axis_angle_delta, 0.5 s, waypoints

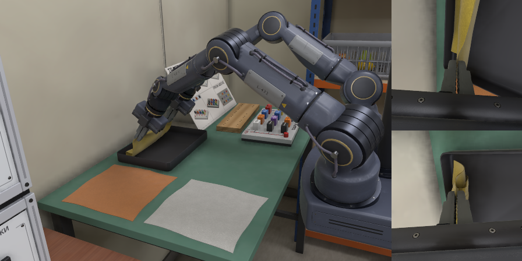R 737 -148 88, 58 1 -82, -82 0 -58, 2. L 739 49 88, 57 0 -82, -82 0 -57, 2. Base. Camera 35 970 550, 43 -83 -37, -89 -45 -4

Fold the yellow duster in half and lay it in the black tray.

right position: -3.7 -0.1 -2.6; rotation: -0.58 0.80 -0.16 0.1; gripper: 0.2
left position: -3.7 0.0 -2.6; gripper: 0.1
base: 0.0 0.0 0.0
